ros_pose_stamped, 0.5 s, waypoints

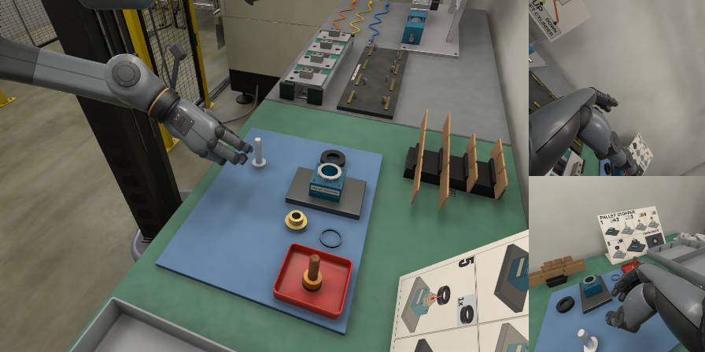R 336 -369 989, 58 38 -72, 55 -83 1, 28, tips 17 24 123, 25 69 125, 6 69 125, -13 40 67. L 423 214 1154, 4 -99 17, -100 -4 0, 96, tips 17 13 122, 29 -106 124, 6 -107 125, -18 -107 121. Base. Camera 445 -858 1379, -9 72 -69, 99 10 -3
right_pose: {position: {x: 0.3364, y: -0.3687, z: 0.9889}, orientation: {x: -0.888, y: -0.268, z: -0.360, w: 0.104}}
right_gripper: {position: 0.0281}
right_thumb: {thumb_x: 0.0168, thumb_y: 0.0243, thumb_z: 0.1235}
right_index: {index_x: 0.0255, index_y: 0.0686, index_z: 0.1249}
right_middle: {middle_x: 0.0056, middle_y: 0.0692, middle_z: 0.1246}
right_ring: {ring_x: -0.0131, ring_y: 0.0399, ring_z: 0.0667}
left_pose: {position: {x: 0.4232, y: 0.2144, z: 1.1544}, orientation: {x: 0.465, y: -0.448, z: 0.550, w: 0.529}}
left_gripper: {position: 0.0960}
left_thumb: {thumb_x: 0.0168, thumb_y: 0.0126, thumb_z: 0.1220}
left_index: {index_x: 0.0291, index_y: -0.1059, index_z: 0.1235}
left_middle: {middle_x: 0.0056, middle_y: -0.1069, middle_z: 0.1246}
left_ring: {ring_x: -0.0180, ring_y: -0.1070, ring_z: 0.1210}
base: {forward: 0.0000, left: 0.0000, turn_left: 0.000}

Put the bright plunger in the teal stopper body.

right_pose: {position: {x: 0.3137, y: -0.3332, z: 0.9654}, orientation: {x: -0.873, y: -0.309, z: -0.356, w: 0.126}}
right_gripper: {position: 0.0280}
right_thumb: {thumb_x: 0.0167, thumb_y: 0.0244, thumb_z: 0.1235}
right_index: {index_x: 0.0258, index_y: 0.0683, index_z: 0.1249}
right_middle: {middle_x: 0.0056, middle_y: 0.0686, middle_z: 0.1248}
right_ring: {ring_x: -0.0131, ring_y: 0.0399, ring_z: 0.0668}
left_pose: {position: {x: 0.4236, y: 0.2141, z: 1.1544}, orientation: {x: 0.465, y: -0.448, z: 0.550, w: 0.529}}
